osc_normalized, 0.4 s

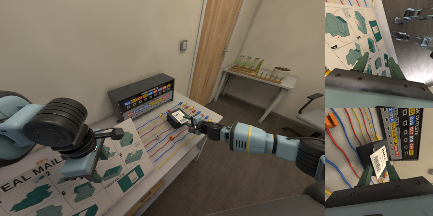R 637 -241 868, 83 38 -41, 38 16 91, 40. L 334 155 1028, 0 0 -100, -100 2 0, 56. Base. Camera 165 -13 1387, 76 -12 -64, -15 -99 0

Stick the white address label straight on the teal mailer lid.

[0.005, 0.002, -0.002, -0.001, -0.013, 0.002, 1.00, 0.000, 0.000, 0.000, 0.000, 0.000, 0.000, -0.02, 0.000, 0.000, 0.000]
